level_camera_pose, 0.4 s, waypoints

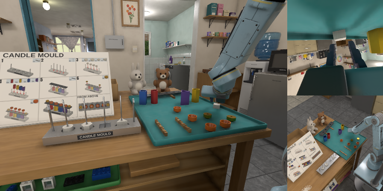R 349 187 607, 37 69 62, -86 0 51, 31. Base. Camera 232, 0 25 97, 100 1 0
R587547402537569562414500551031 B500500500

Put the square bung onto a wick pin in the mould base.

R587551402537569562414500551031
